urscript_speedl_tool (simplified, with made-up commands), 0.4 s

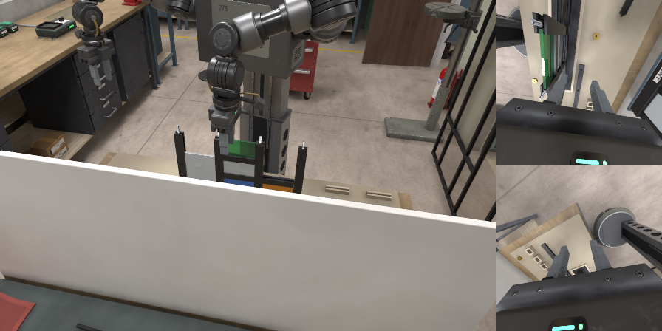R -484 537 1152, 0 100 -1, 45 1 89, 41. L -50 575 825, 0 100 0, -28 0 -96, 44. Base. Camera 1722, 1 62 79, 100 -1 0

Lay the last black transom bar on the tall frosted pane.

right: speedl(in_tool([0.000, 0.000, 0.000, 0.00, 0.00, 0.00]), a=5)
right: rq_move(160)
left: speedl(in_tool([0.167, 0.092, 0.152, 0.00, 0.01, 0.11]), a=5)
left: rq_move(154)
set_base([0.000, 0.000, 0.000])
